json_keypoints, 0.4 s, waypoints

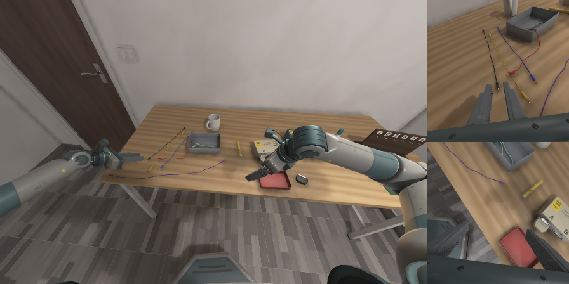R 471 -212 170, 32 20 -92, 64 -76 6, 128. L 641 378 65, 57 -49 -67, -65 -76 0, 25. Base. Camera 135 -3 673, 70 -3 -71, -4 -100 0
{"right": {"points": [432.4, -236.0, 280.9, 423.6, -155.1, 165.9, 518.9, -267.9, 174.3]}, "left": {"points": [573.0, 436.5, 145.0, 626.0, 360.9, 65.0, 655.7, 395.4, 65.1]}, "base": [0.0, 0.0, 0.000]}

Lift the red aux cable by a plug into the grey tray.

{"right": {"points": [432.4, -236.0, 280.9, 423.6, -154.9, 165.9, 519.0, -267.8, 174.3]}, "left": {"points": [632.8, 441.3, 155.6, 643.8, 349.0, 76.4, 686.3, 365.3, 76.3]}}
